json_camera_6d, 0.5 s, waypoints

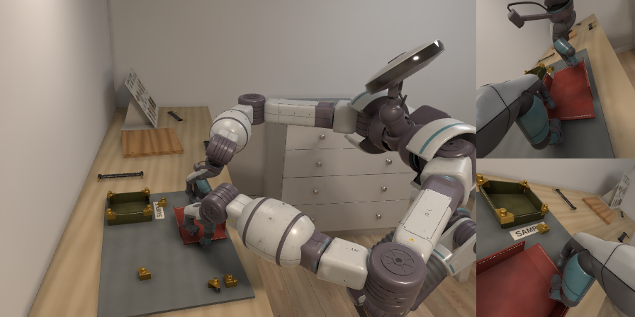R -133 169 1452, 6 96 26, -65 -16 74, 10, tips 24 38 133, 25 83 137, 8 54 93. L -125 249 1267, -11 86 50, 63 45 -63, 13, tips 23 -34 135, 26 -79 136, 8 -54 93. Base. Camera 744, 3 -92 -39
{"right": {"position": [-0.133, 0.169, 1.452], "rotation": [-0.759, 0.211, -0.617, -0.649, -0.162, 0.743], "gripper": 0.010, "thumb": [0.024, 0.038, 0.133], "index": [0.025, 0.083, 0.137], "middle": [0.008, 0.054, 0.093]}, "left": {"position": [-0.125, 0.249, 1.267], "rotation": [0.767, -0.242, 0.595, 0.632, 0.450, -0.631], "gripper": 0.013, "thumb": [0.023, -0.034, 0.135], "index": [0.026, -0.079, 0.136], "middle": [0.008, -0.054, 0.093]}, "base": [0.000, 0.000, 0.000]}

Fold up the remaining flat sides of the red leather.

{"right": {"position": [-0.125, 0.156, 1.420], "rotation": [-0.753, 0.213, -0.622, -0.655, -0.161, 0.738], "gripper": 0.006, "thumb": [0.024, 0.037, 0.133], "index": [0.027, 0.074, 0.134], "middle": [0.008, 0.054, 0.093]}, "left": {"position": [-0.129, 0.215, 1.279], "rotation": [0.768, -0.240, 0.594, 0.622, 0.501, -0.602], "gripper": 0.003, "thumb": [0.026, -0.043, 0.131], "index": [0.026, -0.079, 0.136], "middle": [0.008, -0.054, 0.093]}, "base": [0.000, 0.000, 0.000]}
